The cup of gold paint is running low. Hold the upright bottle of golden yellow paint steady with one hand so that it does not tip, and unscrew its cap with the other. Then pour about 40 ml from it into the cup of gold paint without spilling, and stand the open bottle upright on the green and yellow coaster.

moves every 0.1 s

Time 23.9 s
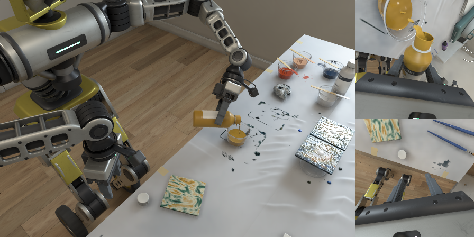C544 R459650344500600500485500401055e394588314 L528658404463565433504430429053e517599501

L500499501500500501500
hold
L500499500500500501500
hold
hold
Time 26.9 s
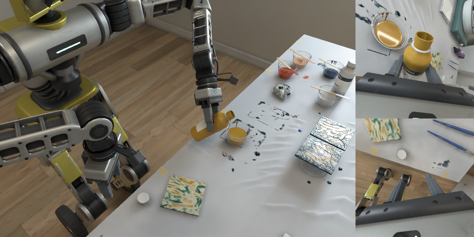C544 R459650344500600500485500401055e394588314 L527662402518572433448449431053e515596505

L485494482498509483500
L484494479497509484500
L484494477497510484500
L484494474497512485500
L484494471497513486500
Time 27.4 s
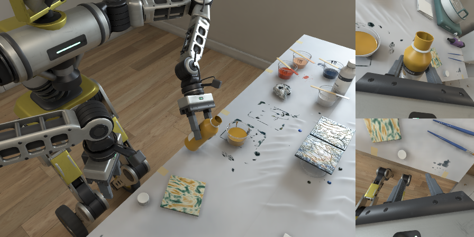C544 R459650344500600500485500401055e394588314 L519659390525562426424465445053e518600497

L485494469496513486500e508504473
L486494466495513487500
L486494465495514488500
L486494464495514489500
L486493463494514489500
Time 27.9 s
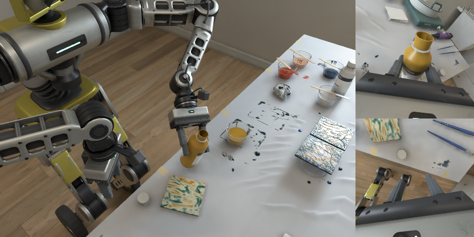C544 R459650344500600500485500401055e394588314 L511656371519550415407482469053e522603482

L486494463493514489500
L486495464493514490500
L487500468493513491500e499513476
L489505473494511492500
L493511482496508495500
